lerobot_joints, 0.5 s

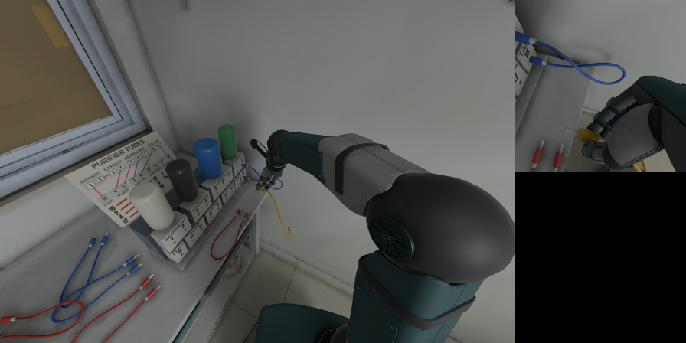R joints -28 10 104 51 68, 477 268 908, -28 48 -83, 73 -45 -51, 8, tips 14 34 124, 21 58 125, 4 57 125. Torso joints 437. Base. Camera 22 190 1397, 73 15 -66, 20 -98 0
{"j1.pos": -28.4, "j2.pos": 10.3, "j3.pos": 104.2, "j4.pos": 51.3, "j5.pos": 68.4, "grip.pos": 8, "thumb_x.pos": 14.4, "thumb_y.pos": 34.4, "thumb_z.pos": 124.0, "index_x.pos": 21.0, "index_y.pos": 57.9, "index_z.pos": 125.4, "middle_x.pos": 3.5, "middle_y.pos": 57.0, "middle_z.pos": 125.3, "t1.pos": 437.5, "forward.pos": 0.0, "left.pos": 0.0, "turn_left.pos": 0.0}

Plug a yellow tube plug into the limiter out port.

{"j1.pos": -32.4, "j2.pos": 24.3, "j3.pos": 101.2, "j4.pos": 39.2, "j5.pos": 69.8, "grip.pos": 0, "thumb_x.pos": 16.8, "thumb_y.pos": 50.0, "thumb_z.pos": 119.0, "index_x.pos": 20.3, "index_y.pos": 47.0, "index_z.pos": 121.4, "middle_x.pos": 4.8, "middle_y.pos": 52.1, "middle_z.pos": 123.2, "t1.pos": 437.5, "forward.pos": 0.0, "left.pos": 0.0, "turn_left.pos": 0.0}
